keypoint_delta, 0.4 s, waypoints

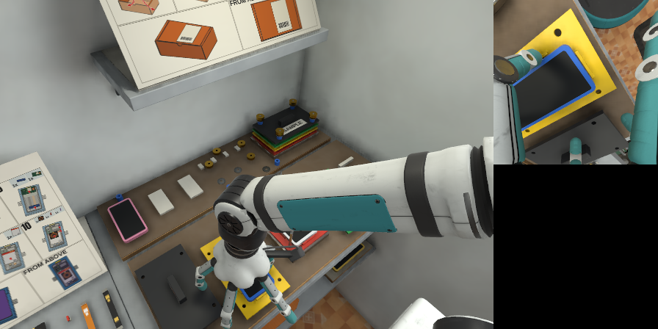R -20 591 251, -5 100 -4, -79 -6 -60, 132, tips 0 -74 146, 111 -36 131, 44 60 146, -43 60 147, -113 -37 129. Base. Camera 648, -1 70 71, 100 1 0

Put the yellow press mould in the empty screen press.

R506494505496500497504501502t500500500i502499498m500500500r500500500l500500500 B500500500
